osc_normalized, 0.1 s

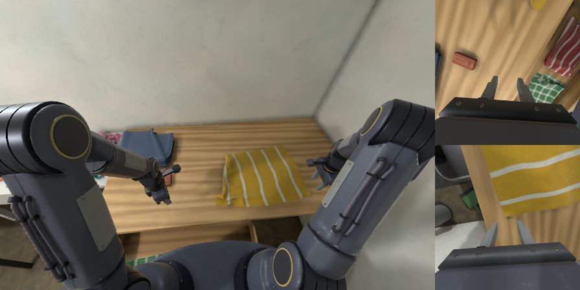R 384 -483 916, 0 0 -100, 100 -9 0, 44. L 380 171 925, 3 -8 -100, -94 -35 0, 42. Base. Head -6 49. Camera 66 -9 1597, 65 -6 -76, -10 -100 0

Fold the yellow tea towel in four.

[-0.001, 0.003, 0.001, 0.000, 0.001, 0.008, 0.21, 0.001, -0.033, -0.002, 0.000, 0.001, -0.014, 0.23, 0.000, 0.000, 0.000, 0.000, 0.000]
